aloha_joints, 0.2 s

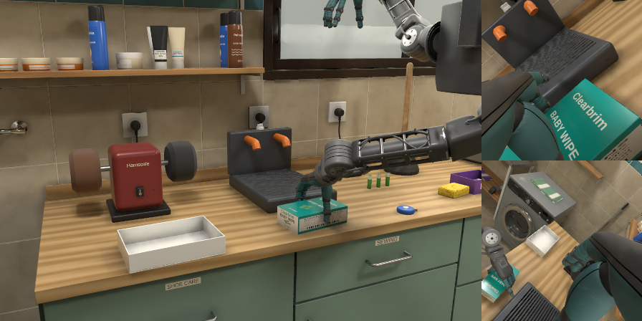R joints 19 130 22 132 126 -60 37, 360 -222 549, 0 0 -100, 98 22 0, 96, tips 15 -12 123, 21 106 124, 4 106 125, -13 107 122. L joints 55 10 -76 56 102 -50 -71, 540 -82 39, 0 -17 -99, 8 98 -17, 96, tips 18 15 121, 26 -141 100, 4 -93 128, -13 -90 125. Torso joints 503. Base. Camera 1158 879 450, -37 -90 -23, -92 38 -1
[0.951, 0.177, -1.328, 0.978, 1.774, -0.879, -1.235, 1.00, 0.018, 0.015, 0.121, 0.026, -0.141, 0.100, 0.004, -0.093, 0.128, -0.013, -0.090, 0.125, 0.329, 2.268, 0.387, 2.301, 2.192, -1.055, 0.639, 1.00, 0.015, -0.012, 0.123, 0.021, 0.106, 0.124, 0.004, 0.106, 0.125, -0.013, 0.107, 0.122, 0.503, 0.000, 0.000, 0.000]

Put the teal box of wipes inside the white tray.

[0.958, 0.181, -1.333, 0.989, 1.767, -0.881, -1.217, 1.00, 0.007, 0.007, 0.122, 0.026, -0.141, 0.100, 0.005, -0.081, 0.128, -0.012, -0.079, 0.125, 0.329, 2.268, 0.388, 2.300, 2.192, -1.055, 0.639, 1.00, 0.015, -0.012, 0.123, 0.021, 0.106, 0.124, 0.004, 0.106, 0.125, -0.013, 0.107, 0.122, 0.503, 0.000, 0.000, 0.000]
